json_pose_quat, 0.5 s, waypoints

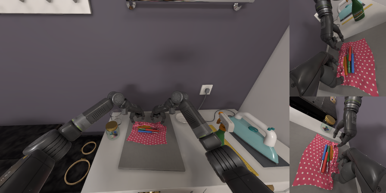R 593 -58 295, 0 0 -100, 36 93 0, 25, tips 15 19 124, 15 74 125, 7 44 74, -10 40 66, -21 39 60. L 591 69 296, 2 -3 -100, -44 89 -4, 25, tips 15 -19 124, 15 -75 126, 6 -43 74, -10 -40 66, -22 -39 59. Base. Camera 122 4 744, 87 4 -49, 4 -100 0
{"right": {"position": [0.593, -0.058, 0.295], "rotation": [0.003, -0.185, -0.983, -0.001], "gripper": 0.025, "thumb": [0.015, 0.019, 0.124], "index": [0.015, 0.074, 0.125], "middle": [0.007, 0.044, 0.074], "ring": [-0.010, 0.040, 0.066], "little": [-0.021, 0.039, 0.060]}, "left": {"position": [0.591, 0.069, 0.296], "rotation": [0.005, -0.228, 0.973, -0.018], "gripper": 0.025, "thumb": [0.015, -0.019, 0.124], "index": [0.015, -0.075, 0.126], "middle": [0.006, -0.043, 0.074], "ring": [-0.010, -0.040, 0.066], "little": [-0.022, -0.039, 0.059]}, "base": [0.000, 0.000, 0.000]}

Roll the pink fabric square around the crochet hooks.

{"right": {"position": [0.618, -0.061, 0.297], "rotation": [0.004, -0.186, -0.983, 0.000], "thumb": [0.015, 0.019, 0.125], "index": [0.015, 0.075, 0.125]}, "left": {"position": [0.616, 0.072, 0.298], "rotation": [0.006, -0.228, 0.973, -0.017], "index": [0.015, -0.074, 0.125], "ring": [-0.010, -0.041, 0.065], "little": [-0.021, -0.039, 0.059]}, "base": [-0.001, 0.000, 0.000]}
